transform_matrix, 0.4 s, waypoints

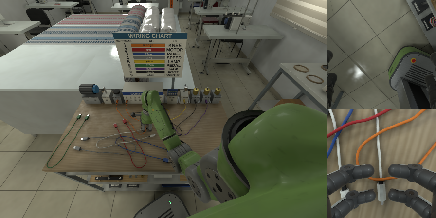R 532 -152 27, 7 21 -97, 95 -31 0, 16, tips 19 -16 131, 18 16 131, -18 16 131, -18 -16 131. L 299 500 26, 0 0 -100, 38 -93 0, 126, tips 18 74 147, 18 -74 147, -18 -74 147, -18 74 147. Base. Head -30 50. Camera 100 -37 715, 56 -32 -76, -50 -87 0
right matrix: 0.299 0.952 0.067 0.532 0.928 -0.307 0.214 -0.152 0.224 -0.002 -0.975 0.027; gripper: 0.016; thumb: 0.019 -0.016 0.131; index: 0.018 0.016 0.131; middle: -0.018 0.016 0.131; ring: -0.018 -0.016 0.131
left matrix: 0.926 0.378 -0.003 0.299 0.378 -0.926 0.001 0.500 -0.003 -0.002 -1.000 0.026; gripper: 0.126; thumb: 0.018 0.074 0.147; index: 0.018 -0.074 0.147; middle: -0.018 -0.074 0.147; ring: -0.018 0.074 0.147
base: 0.000 0.000 0.000
head: -0.524 0.868

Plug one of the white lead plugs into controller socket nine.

right matrix: 0.262 0.959 0.105 0.531 0.890 -0.282 0.358 -0.152 0.374 0.000 -0.928 0.007; gripper: 0.015; index: 0.018 0.017 0.131
left matrix: 0.926 0.378 -0.004 0.299 0.378 -0.926 0.001 0.499 -0.003 -0.002 -1.000 0.026
